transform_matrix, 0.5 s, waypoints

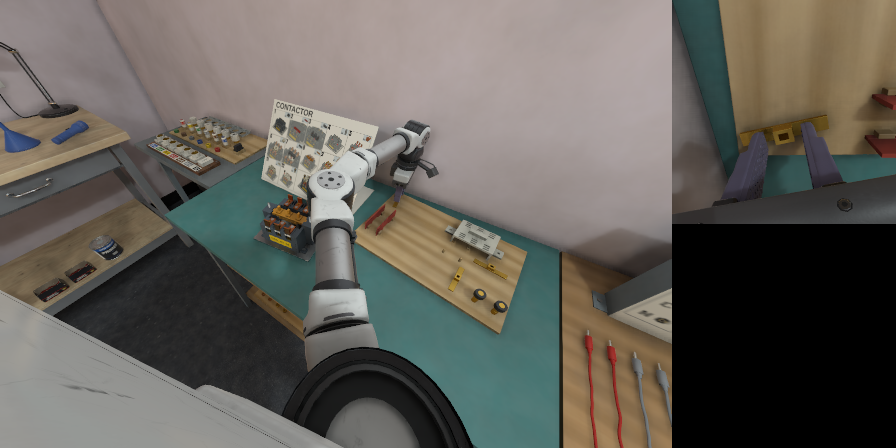R 906 25 36, 1 0 -100, -99 15 -1, 32. Base. Head 20 47. Camera 245 27 551, 64 23 -73, 34 -94 0
matrix: -0.151 -0.988 0.008 0.906 -0.989 0.151 -0.001 0.025 0.000 -0.008 -1.000 0.036; gripper: 0.032
base: 0.000 0.000 0.000
head: 0.345 0.820

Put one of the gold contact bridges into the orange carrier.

matrix: -0.151 -0.988 0.008 0.906 -0.989 0.151 -0.001 0.025 0.000 -0.008 -1.000 0.028
